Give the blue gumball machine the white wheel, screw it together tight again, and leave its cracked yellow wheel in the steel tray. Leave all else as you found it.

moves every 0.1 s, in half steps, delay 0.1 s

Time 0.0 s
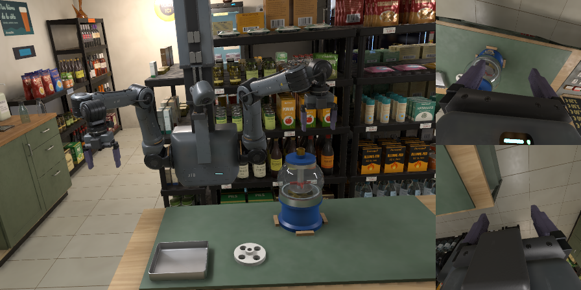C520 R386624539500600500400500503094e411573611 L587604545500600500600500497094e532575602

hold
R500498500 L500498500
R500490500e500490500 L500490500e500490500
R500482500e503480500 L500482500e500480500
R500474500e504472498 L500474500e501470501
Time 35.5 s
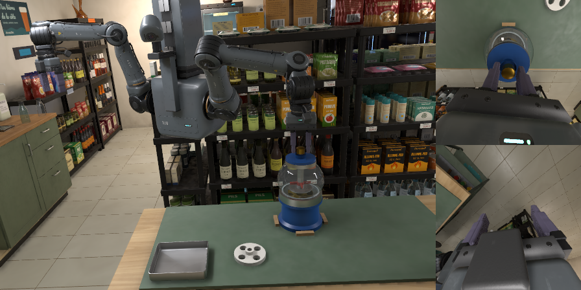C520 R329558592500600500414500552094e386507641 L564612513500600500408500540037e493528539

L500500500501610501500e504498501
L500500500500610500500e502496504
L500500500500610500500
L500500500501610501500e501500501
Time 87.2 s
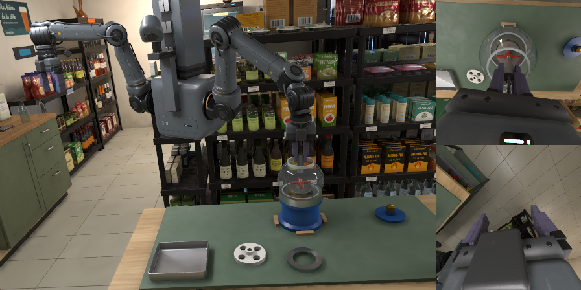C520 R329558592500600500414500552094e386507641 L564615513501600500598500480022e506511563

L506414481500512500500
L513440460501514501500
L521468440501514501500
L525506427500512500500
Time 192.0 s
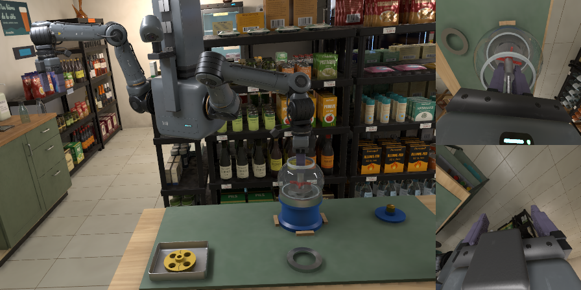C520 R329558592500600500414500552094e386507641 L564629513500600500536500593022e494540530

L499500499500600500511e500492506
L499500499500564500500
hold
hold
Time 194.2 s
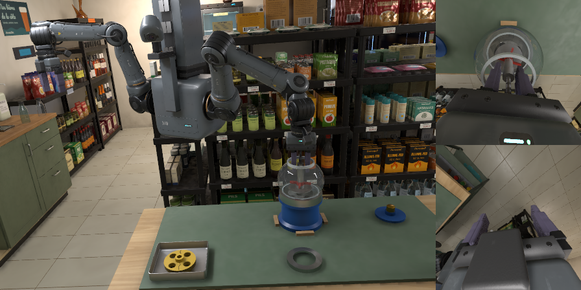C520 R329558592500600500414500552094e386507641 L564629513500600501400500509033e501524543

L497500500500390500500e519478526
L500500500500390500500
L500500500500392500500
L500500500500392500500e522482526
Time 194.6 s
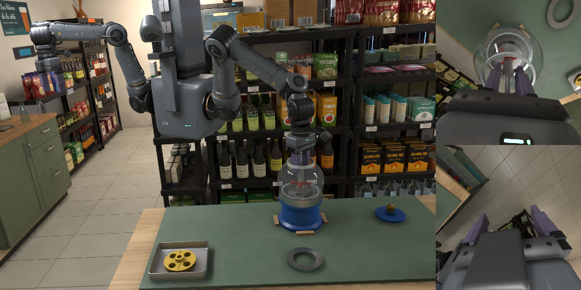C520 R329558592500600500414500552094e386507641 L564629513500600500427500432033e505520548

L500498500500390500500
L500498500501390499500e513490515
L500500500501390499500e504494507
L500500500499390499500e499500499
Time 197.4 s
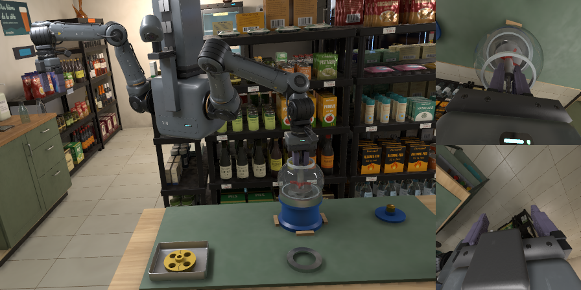C520 R329559592500600500414500552094e386507641 L564629514500600500400500508022e497530537

L500500497500610500500
L500500497500610500500e491522483
L500500497500610500500
L499500499500610500500
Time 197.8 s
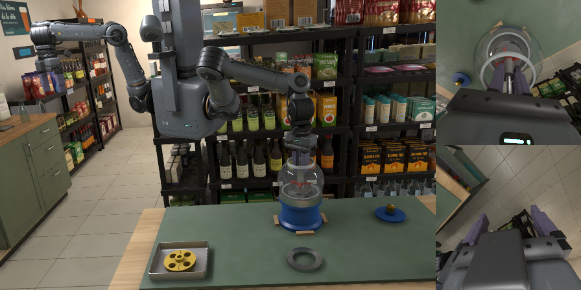C520 R329558592500600500414500552094e386507641 L564629514500600500439500579022e495536532

L499500499500608500500e491520486
L499500499500606500500e499500501
L499500499500594500500e499494504
L499500499500580500500
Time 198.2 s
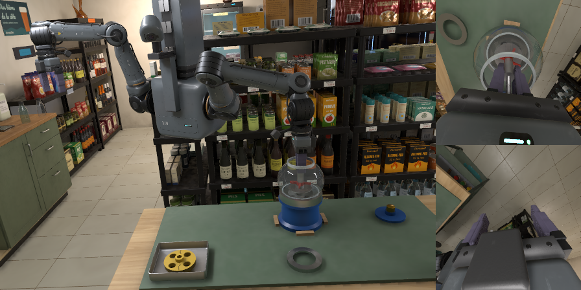C520 R329558592500600500414500552094e386507641 L564629513500600500523500597022e494539530

L499500499500574500500e497508494
L499500499500574500500e500492506
L499500499500576500500
L499500499500570500500e497506497
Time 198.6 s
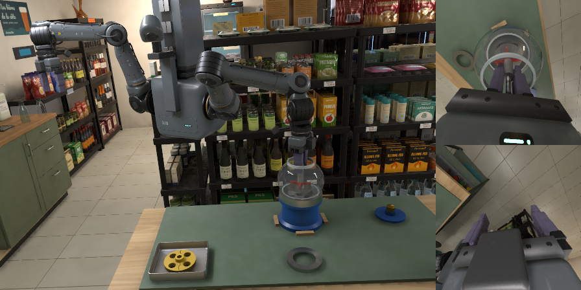C520 R329558592500600500414500552094e386507641 L564629513500600500565500576022e494539530

L499500499500544500500
hold
hold
hold
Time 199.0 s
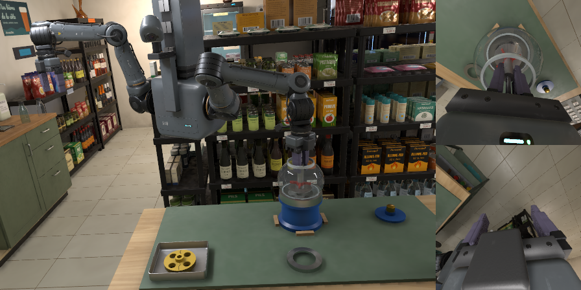C520 R329558592500600500414500552094e386507642 L564629513500600500583500556022e493540530

L500500497500500500511
hold
hold
hold
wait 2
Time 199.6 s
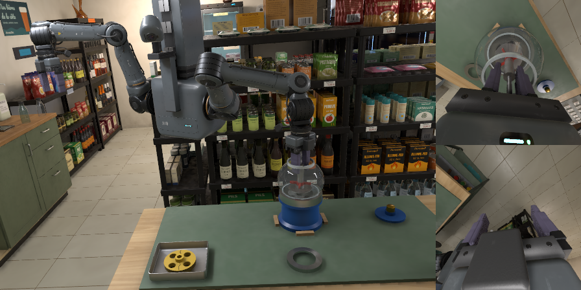C520 R329558592500600500414500552094e386507642 L564629513500600499583500556033e493540530

L501490501
L501472501
L500446500500494500500
L500422500500482500500e500444544
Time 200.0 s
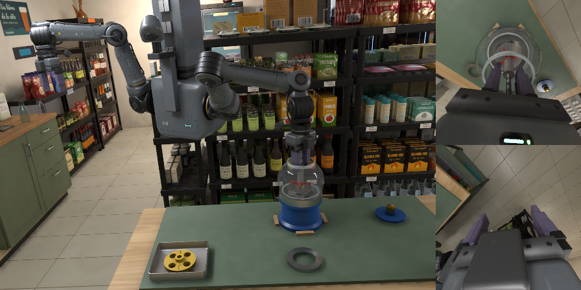C520 R329558592500600500414500552094e386507642 L564627513500600500583500556033e493539531

L500408500500472500500e506426563
L500406497500470500500e508436562
L498416484501470499500e512454549
L493434463500470500500
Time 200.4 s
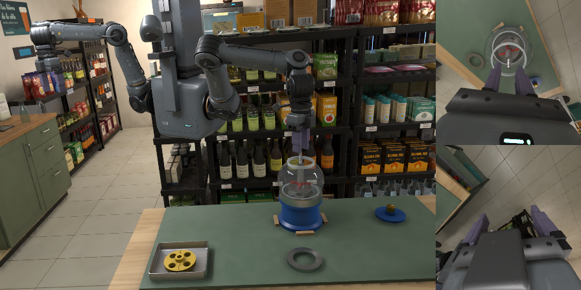C520 R329559592500600500414500552094e386507641 L564608513500600499571500570033e494526542

L490464447500470500500
L489496435501470501500
L488526428500470500500
L488552428500470500500
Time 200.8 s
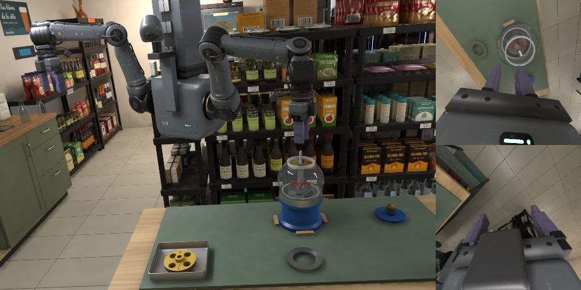C520 R329558592500600500414500552094e386507641 L562599502500600500554500584033e499522546

L488568428499472501500
L489574427497472500500
L488576428499470499500
L488578431500470500500e526538464
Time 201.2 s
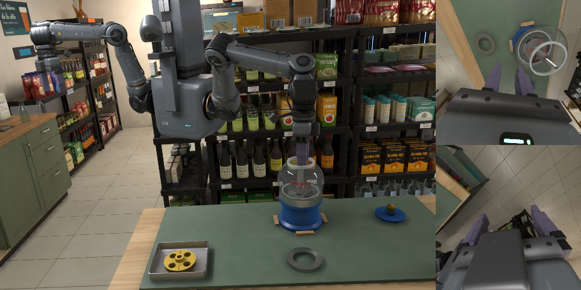C520 R329558592500600500414500552094e386507641 L559612486500600500534500594033e504528539

L489582438499470499500e527540465
L493590446499470499500
L493594452497470500500
L494594453497470500500
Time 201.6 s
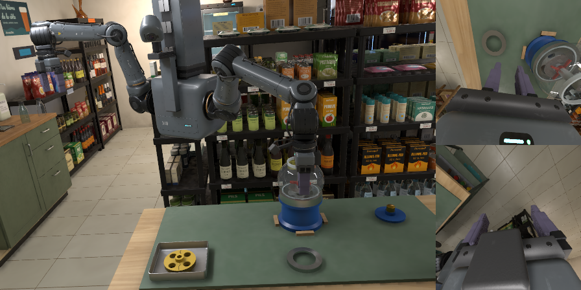C520 R329558592500600500414500552094e386507641 L557630472500600501511499599033e510537531

L493596458499470499500
L495598465500470500500
L496596472500472500500
L499594480499472499500
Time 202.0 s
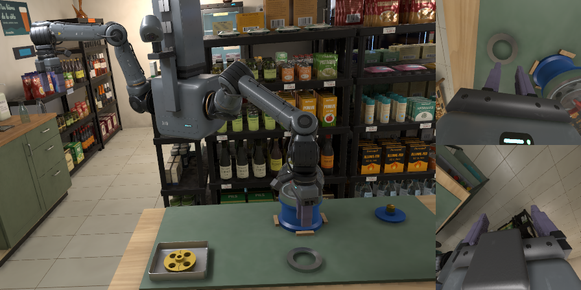C520 R329558592500600500414500552094e386507641 L555651463500600501488499599033e515550523

L500582486499470499500
L500562492499470499500e518532490
L500540494499478499500
L500524497499490501500
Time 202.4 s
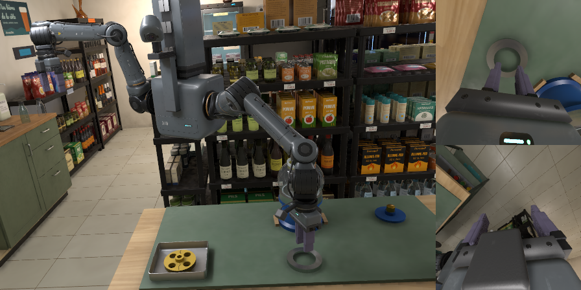C520 R329558592500600500414500552094e386507641 L555668459500600501466500594033e518561519

L500514497
L500508497
L499506499
hold
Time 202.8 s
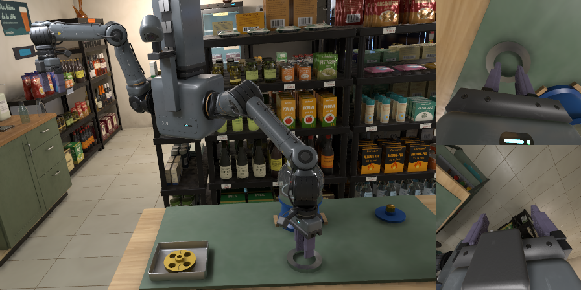C520 R329558592500600500414500552094e386507641 L555672458500600500462500592033e520564518

hold
hold
L500510500
L501522499
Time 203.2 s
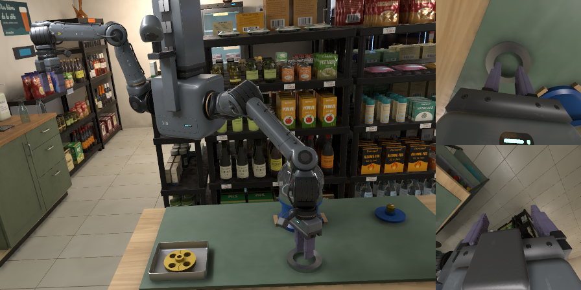C520 R329558592500600500414500552094e386507641 L555673458500600500462500592033e520564518

L501526501
L501522501
L499514499e491518495
L500510500
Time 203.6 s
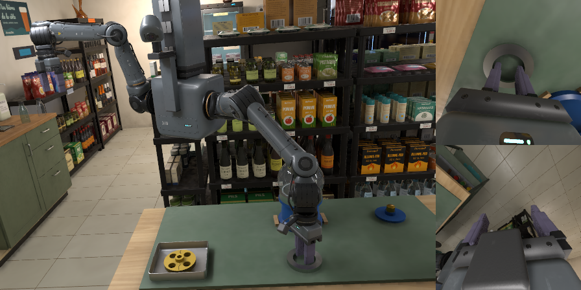C520 R329558592500600500414500552094e386507641 L555677459500600500462500592033e520567517

L499506499
L501504501501498499525
L500502500501496499500
L500502500500494500522
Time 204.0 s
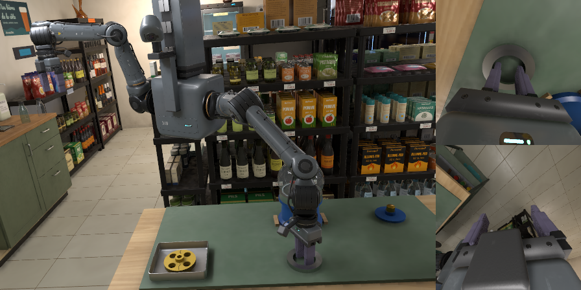C520 R329558592500600500414500552094e386507641 L555679459500600501461500592033e519570517

L500500500500498500500
L500500500500504500500
L499500499500506500500
hold
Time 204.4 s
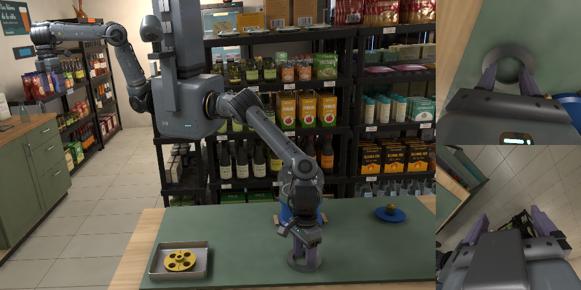C520 R329558592500600500414500552094e386507641 L555679458500600501461500592049e519570517

hold
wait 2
L502480504500488500500
L502454507500474500500
L502426510499470499500
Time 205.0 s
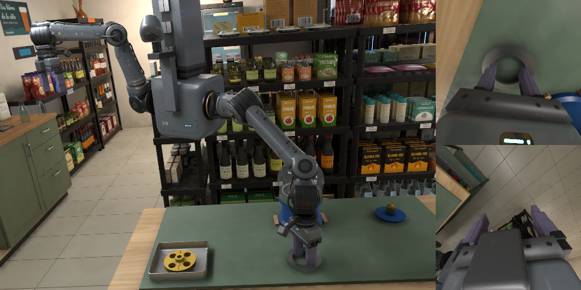C520 R329558592500600500414500552094e386507641 L555677459500600501458499591049e519568517

L502406516500470500500
L503396517500470500500
L505394518500470500500
L504394525500470500500
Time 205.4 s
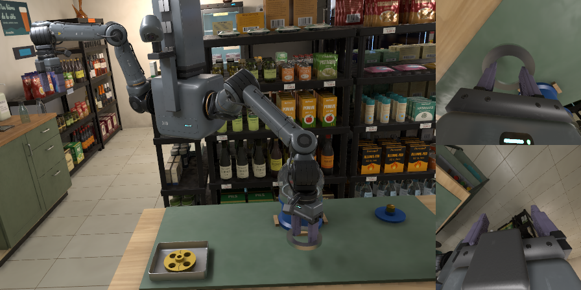C520 R329558592500600500414500552094e386507641 L556658462500600500439500579049e517553522

L505394530501470501500e499422548
L505396532503470500500e500426552
L507398537501470499500
L507404545500472500500
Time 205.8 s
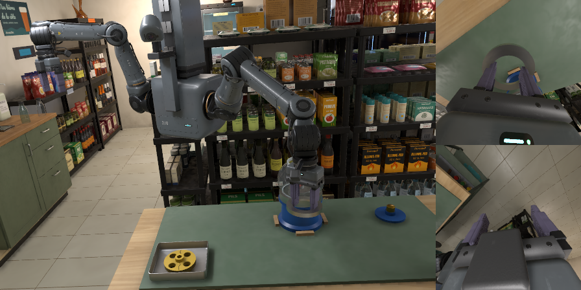C520 R329558592500600500414500552094e386507641 L557632469500600500420500560050e515532535

L509410555501472501500
L511420568501470501500
L512426577501470499500
L514430582501472499500
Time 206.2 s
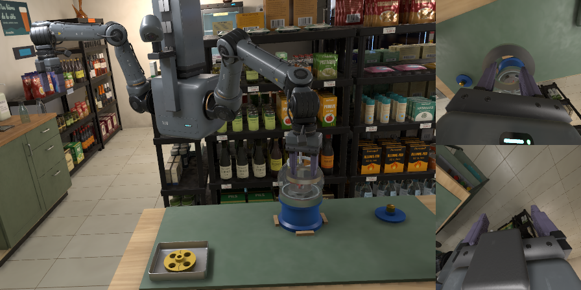C520 R329558592500600500414500552094e386507641 L559613482500600500409500541050e512519549

L514432582501472501500
L514440579501470501500
L514454576501470499500e469478542
L514486573501470499500e458494513
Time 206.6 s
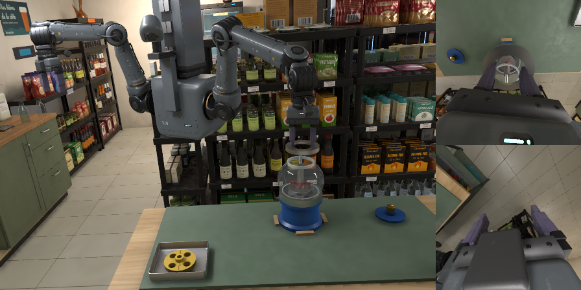C520 R329558592500600500414500552094e386507641 L562600498500600500402500522050e509512561

L511520568501472501500e460506490
L506552547501472501500
L504570523501470499500
L503568508501470499500
